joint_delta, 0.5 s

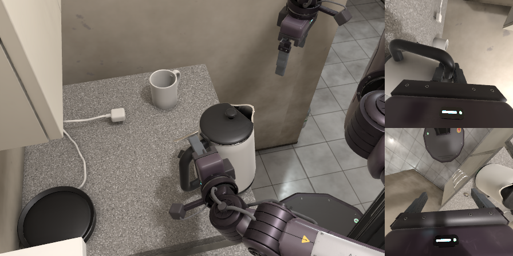R joints 146 11 -100 116 -63 49 -158, 306 38 267, 0 0 -100, 0 100 0, 110. L joints 91 134 -106 133 -17 36 -20, 381 346 198, 75 -61 -25, 26 -9 96, 24. Torso joints 721. Camera 129 758 865, 34 -53 -78, -85 -53 0

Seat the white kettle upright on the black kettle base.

R503502502500498503499500 L514514539508490526571476 T498
